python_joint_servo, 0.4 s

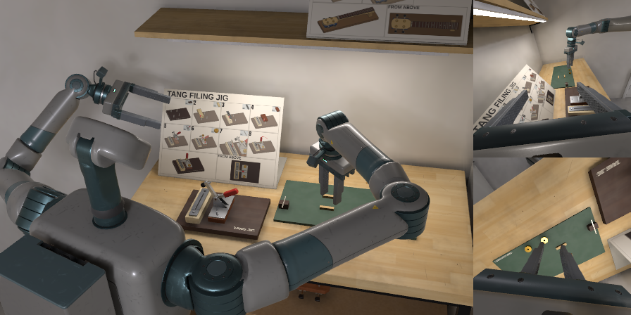R joints 93 37 -88 92 -93 87 -104, 693 -200 113, 15 5 -99, 35 93 10, 41. L joints 43 63 -12 104 118 -68 141, 609 326 304, 43 -84 -34, -90 -42 -8, 128. Torso joints 689. Base. Camera -518 -695 1114, 69 47 -55, 53 -85 -6
right.servo_j([1.627, 0.645, -1.532, 1.606, -1.620, 1.513, -1.811])
right.gripper.move(0.041)
left.servo_j([0.749, 1.106, -0.211, 1.821, 2.053, -1.182, 2.458])
left.gripper.move(0.128)
torso.move(0.689)
base.move(0.000, 0.000, 0.000)

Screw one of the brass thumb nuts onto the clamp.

right.servo_j([1.595, 0.647, -1.561, 1.340, -1.563, 1.588, -2.290])
